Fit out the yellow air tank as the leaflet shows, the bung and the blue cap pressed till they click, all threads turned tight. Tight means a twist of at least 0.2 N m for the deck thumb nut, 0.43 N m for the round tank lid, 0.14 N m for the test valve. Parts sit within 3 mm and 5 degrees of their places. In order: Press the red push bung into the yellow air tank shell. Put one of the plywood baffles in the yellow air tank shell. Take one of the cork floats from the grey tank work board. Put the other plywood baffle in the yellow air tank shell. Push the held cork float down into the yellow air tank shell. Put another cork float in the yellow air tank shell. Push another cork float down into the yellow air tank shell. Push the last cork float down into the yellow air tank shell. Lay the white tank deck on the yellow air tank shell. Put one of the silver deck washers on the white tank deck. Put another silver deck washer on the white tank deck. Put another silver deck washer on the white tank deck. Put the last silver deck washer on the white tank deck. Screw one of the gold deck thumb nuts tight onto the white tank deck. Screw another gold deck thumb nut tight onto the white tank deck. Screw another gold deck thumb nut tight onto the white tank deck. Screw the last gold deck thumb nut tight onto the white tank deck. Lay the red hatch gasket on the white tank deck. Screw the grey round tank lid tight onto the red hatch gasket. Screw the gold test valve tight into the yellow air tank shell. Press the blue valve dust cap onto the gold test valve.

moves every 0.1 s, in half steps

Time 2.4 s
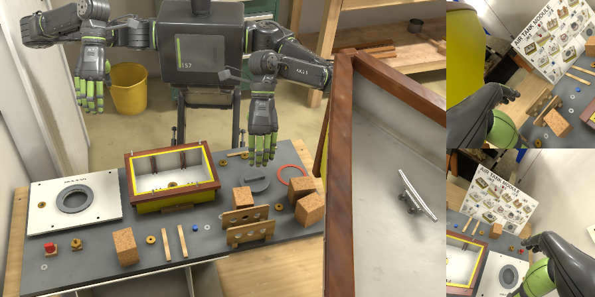C544 R422678484500600500495500400096t515488623i521606624m504606625r487607622l472604602e364664543 L524702461501600501505499600096t515512623i521394624m504394625r487393622l472396602e588685514

R501498502 L501498502
R504498502
R511500502501500492500
R527500501503500481500
R544500501507500468500e502498499
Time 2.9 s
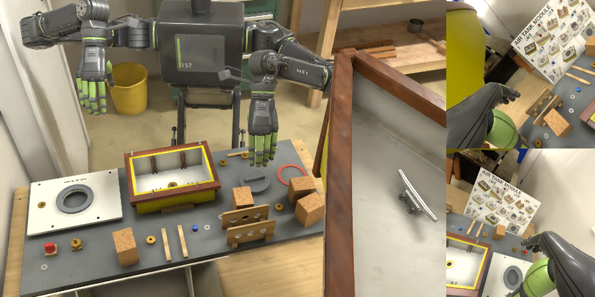C544 R425678483507600502495502400096t515488623i521606624m504606625r487607622l472604602e364664543 L524702461501600501505499600096t515512623i521394624m504394625r487393622l472396602e588685514

R563496503514502456500e502496499
R575486506519504443500e504498495
R587476505524508432500e503502493
R594460505531512422500e504502492
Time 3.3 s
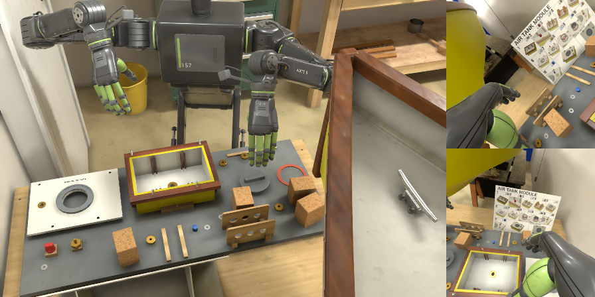C544 R442675484546588514496518402096t515488623i521606624m504606625r487607622l472604602e365663542 L524702461501600501505499600096t515512623i521394624m504394625r487393622l472396602e588685514

R592440502540516414500e504502492
R583418496547522406500e504502492
R570398485554526402500e504502492
R550384470561528399500e504502492
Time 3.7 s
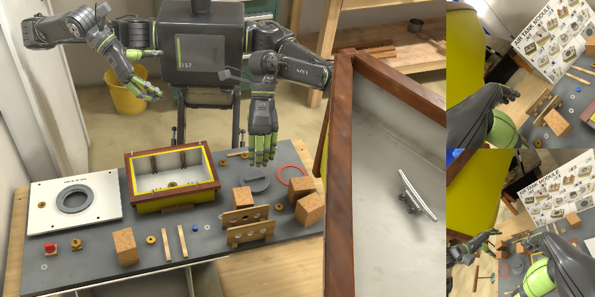C544 R462657483592531524505551414096t515488623i521606624m504606625r487607622l472604602e366663540 L524702461501600501505499600096t515512623i521394624m504394625r487393622l472396602e588685514

R524378454568530399500e504502492
R498380438572530401500e504504492
R474390423574528403500e504504492
R453408415573526408500e504504492
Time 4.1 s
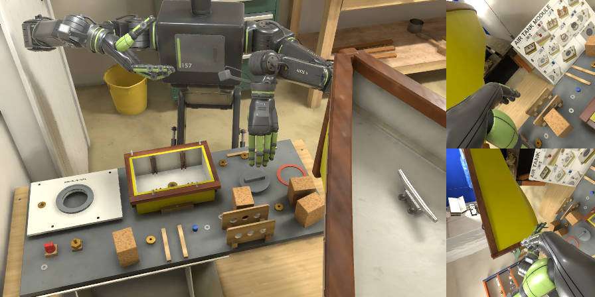C544 R463629469589454498538574445096t515488623i521606624m504606625r487607622l472604602e368664538 L524702461501600501505499600096t515512623i521394624m504394625r487393622l472396602e588685514

R439428416568524416500e504504492
R433448418563522422500e504504492
R433466425554520431500e504502495
R438480436545516442500
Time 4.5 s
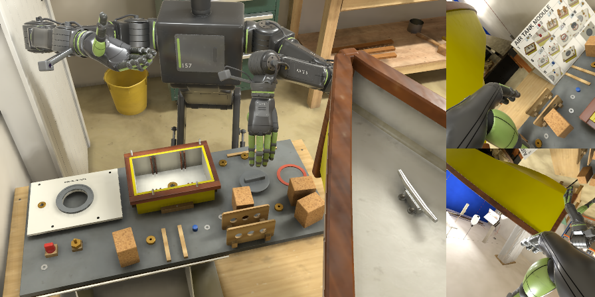C544 R448616449548424456572562469096t515488623i521606624m504606625r487607622l472604602e369664537 L524702461501600501505499600096t515512623i521394624m504394625r487393622l472396602e588685514

R450490452535512456500
R464496469523508470500
R480498485513506484500
R492500496505502494500
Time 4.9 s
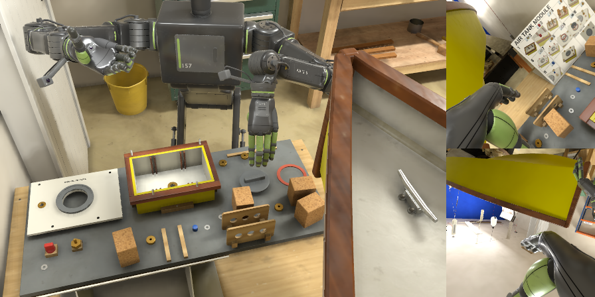C544 R438615440525425439584548475096t515488623i521606624m504606625r487607622l472604602e369664536 L524702461501600501505499600096t515512623i521394624m504394625r487393622l472396602e588685514

hold
R502498503
hold
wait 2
R502496506
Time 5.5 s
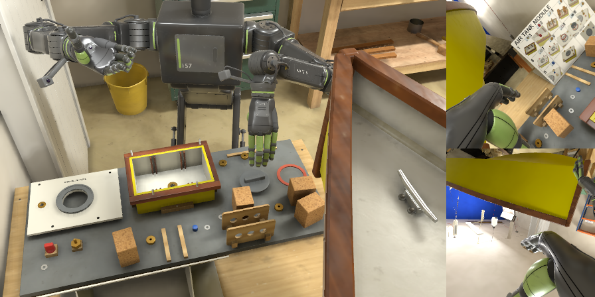C544 R438615440525425439584548475096t515488623i521606624m504606625r487607622l472604602e369664536 L524702461501600501505499600096t515512623i521394624m504394625r487393622l472396602e588685514

hold
R501496504
hold
hold
hold
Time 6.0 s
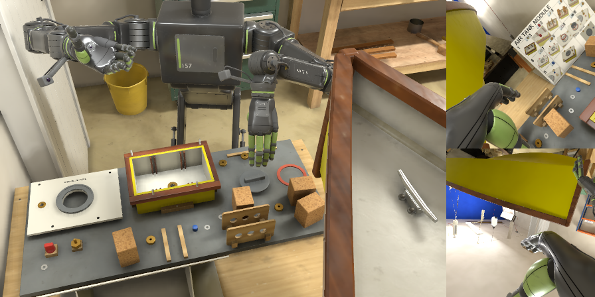C544 R438615440525425439584548475096t515488623i521606624m504606625r487607622l472604602e369664537 L524702461501600501505499600096t515512623i521394624m504394625r487393622l472396602e588685514

R497498500502502496500
R489500491509502489500
R475504478519504475500
R458510464530508462500
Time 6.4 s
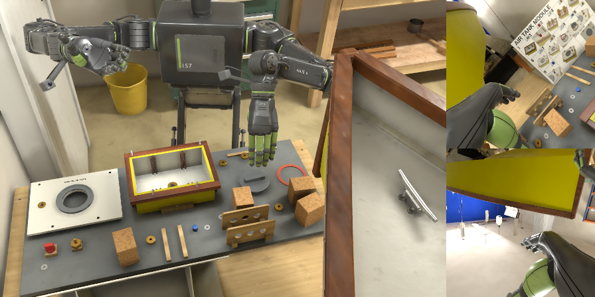C544 R434616436513429431589539477096t515488623i521606624m504606625r487607622l472604602e369664536 L524702461501600501505499600096t515512623i521394624m504394625r487393622l472396602e588685514

R443520450539512451500
R431534443547514438500
R421556438556516427500
R413578438562520418500e505510487
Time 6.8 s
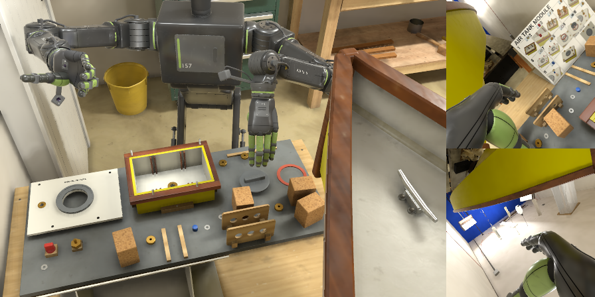C544 R416627422476463410597501474096t515488623i521606624m504606625r487607622l472604602e370664535 L524702461501600501505499600096t515512623i521394624m504394625r487393622l472396602e588685514

R415598445566524413500e505514487
R420622456570528408500e507512485
R431634475571532406500e506508488
R447642493573534408500e506508491
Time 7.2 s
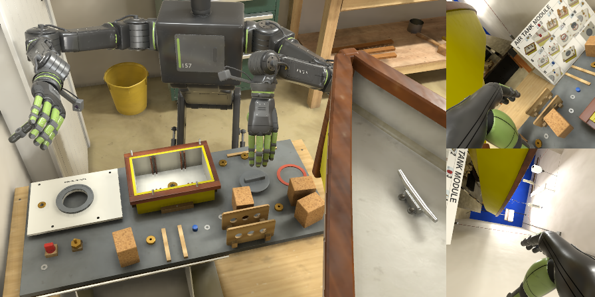C544 R399658414456537418573461444096t515488623i521606624m504606625r487607622l472604602e371667533 L524702461501600501505499600096t515512623i521394624m504394625r487393622l472396602e588685514

R453636513570540412500e508504490
R457620530567546422500e509500492
R468600544564546431500e509496492
R481584553558542440500e507494493
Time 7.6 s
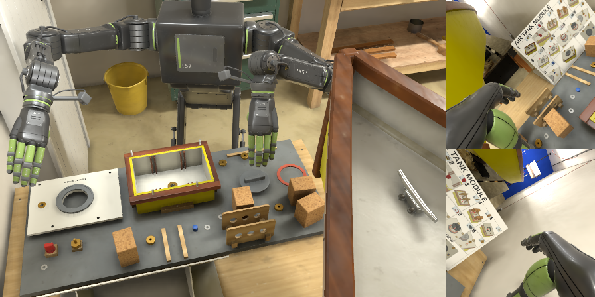C544 R391685422474589463525469408096t515488623i521606624m504606625r487607622l472604602e372667532 L524702461501600501505499600096t515512623i521394624m504394625r487393622l472396602e588685514

R492566555551536450500e505496497
R498550553543532460500e505496497
R502534545535524470500
R506520533527516479500
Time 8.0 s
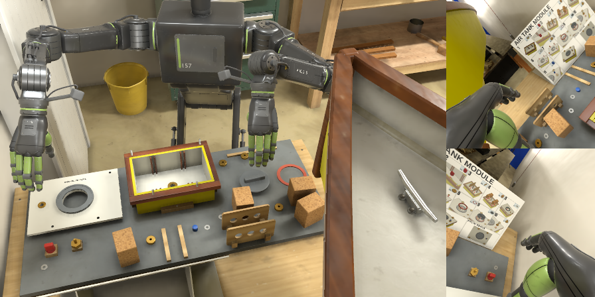C544 R392696434497600495499495400096t515488623i521606624m504606625r487607622l472604602e372667531 L524702461501600501505499600096t515512623i521394624m504394625r487393622l472396602e588685514

R504510519515510487500
hold
R502498503
hold
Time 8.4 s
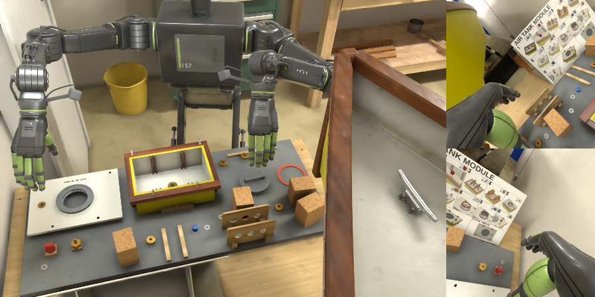C544 R392698435500600500495500400096t515488623i521606624m504606625r487607622l472604602e372667531 L524702461501600501505499600096t515512623i521394624m504394625r487393622l472396602e588685514

hold
L490506507500494500500
L478512510498486501500
L472514512498474501500
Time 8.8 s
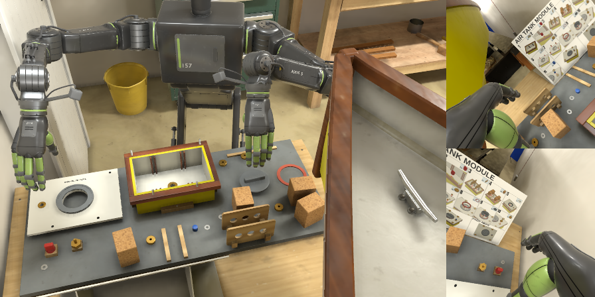C544 R392697435500600500496500400096t515488623i521606624m504606625r487607622l472604602e372667531 L521704462500600500498500600096t515512623i521394624m504394625r487393622l472396602e586686513

R500498503 L476514512498464501500e465488478
L481510511500464500500e474472484
L482508510500472500500e476468487
L480510509497484500500e482472491
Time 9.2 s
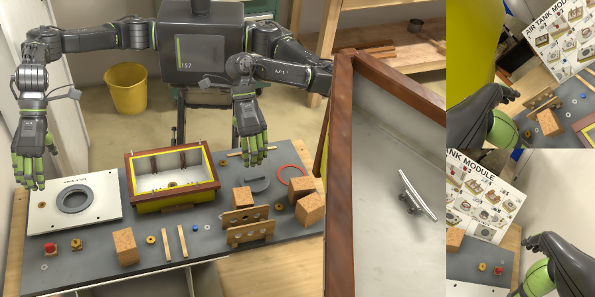C544 R392697435500600500496500400096t515488623i521606624m504606625r487607622l472604602e372667531 L516707464500600500475500597096t515512623i521394624m504394625r487393622l472396602e580681509

L478516510500492500500e483478493
L487510509
L496502505500500500500
hold
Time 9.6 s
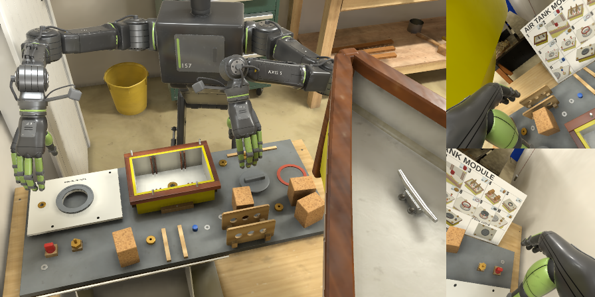C544 R392698435500600500496500400096t515488623i521606624m504606625r487607622l472604602e372667531 L513709465500600500473500596096t515512623i521394624m504394625r487393622l472396602e578678508

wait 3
L502496503
hold
L502496503
hold
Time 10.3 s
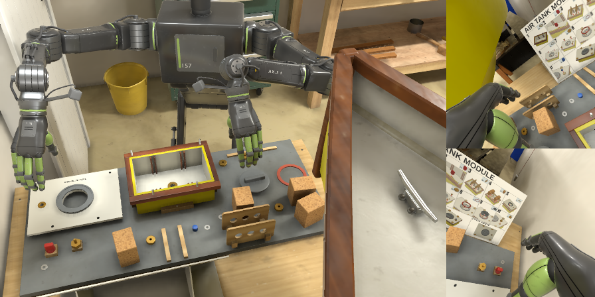C544 R392698435500600500496500400096t515488623i521606624m504606625r487607622l472604602e372667531 L513709465500600500473500596096t515512623i521394624m504394625r487393622l472396602e578678508

hold
B500500501
B498500510
B494500527
B491499544
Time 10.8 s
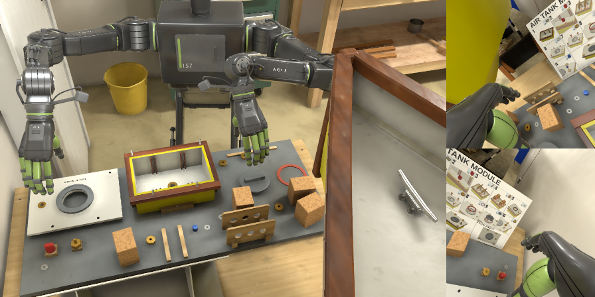C544 R400698432500600500501500400096t515488623i521606624m504606625r487607622l472604602e374667528 L520709468500600500468500595096t515512623i521394624m504394625r487393622l472396602e581678513

B488499556
B487499561
B487499560
B489499551
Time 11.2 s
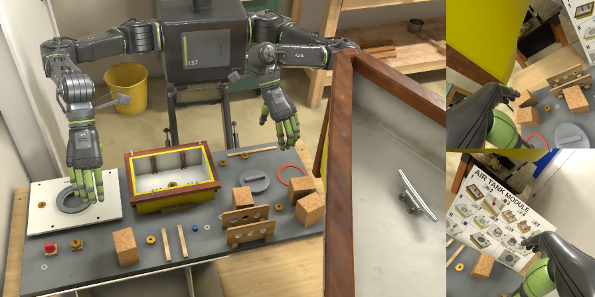C544 R429697425500600500519500402096t515488623i521606624m504606625r487607622l472604602e386667515 L541709482500600500451500587096t515512623i521394624m504394625r487393622l472396602e593678536

B492500537
B496500519
hold
hold
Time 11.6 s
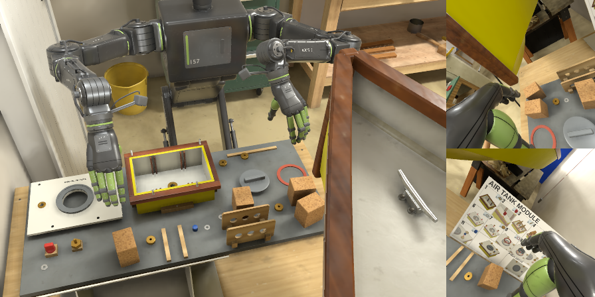C544 R438698424500600500524500403096t515488623i521606624m504606625r487607622l472604602e392667510 L546709486500600500447500585096t515512623i521394624m504394625r487393622l472396602e596678546

hold
hold
hold
hold
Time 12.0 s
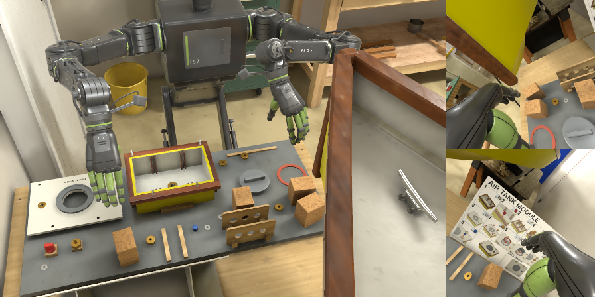C544 R437697424500600500524500403096t515488623i521606624m504606625r487607622l472604602e392667511 L546709486500600500447500585096t515512623i521394624m504394625r487393622l472396602e596678546

hold
hold
hold
Ri499500500m500490500r500497501
Ri497500500m500466493r500476499l501488505
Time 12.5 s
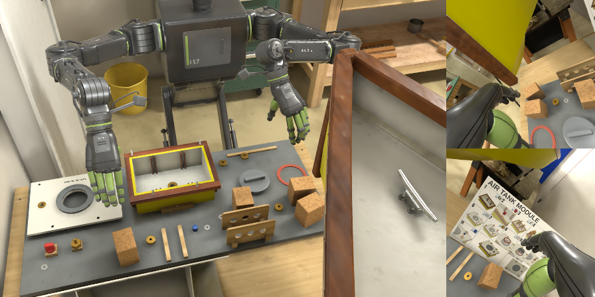C544 R437698424500600500523500403096t515488623i521606624m504604625r487606622l472604602e392667511 L546709486500600500447500585096t515512623i521394624m504394625r487393622l472396602e596678546

Ri495500500m501446471r501442481l505457504
Ri495500500m502453457r502441455l507438480
Rm502475463r503465451l505452456
Rm501493482l503481459
